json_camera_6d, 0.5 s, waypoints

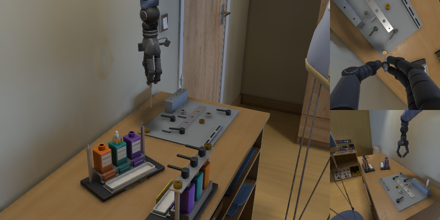R -58 -130 1628, 0 90 43, 35 40 -85, 12, tips 0 -20 177, 15 13 178, -15 17 178. Base. Camera 841, 1 -90 -43
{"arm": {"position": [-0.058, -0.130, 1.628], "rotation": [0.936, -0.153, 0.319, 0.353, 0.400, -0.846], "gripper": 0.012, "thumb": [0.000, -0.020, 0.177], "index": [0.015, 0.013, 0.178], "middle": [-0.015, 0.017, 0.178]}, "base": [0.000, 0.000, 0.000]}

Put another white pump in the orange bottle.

{"arm": {"position": [-0.137, -0.079, 1.457], "rotation": [0.846, -0.226, 0.482, 0.533, 0.366, -0.763], "gripper": 0.000, "thumb": [0.000, -0.016, 0.175], "index": [0.015, 0.011, 0.177], "middle": [-0.015, 0.014, 0.177]}, "base": [0.000, 0.000, 0.000]}
